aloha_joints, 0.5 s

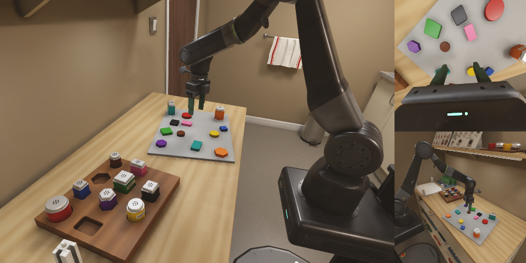R joints 25 42 78 1 60 -2, 524 -284 126, 0 1 -100, -40 -92 -1, 63. Torso joints 499. Camera 384 537 497, 13 -86 -50, -98 -20 8
[0.431, 0.733, 1.353, 0.011, 1.054, -0.026, 0.57, 0.499]

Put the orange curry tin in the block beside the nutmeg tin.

[0.656, 0.786, 1.257, 0.005, 1.097, -0.178, 0.57, 0.499]
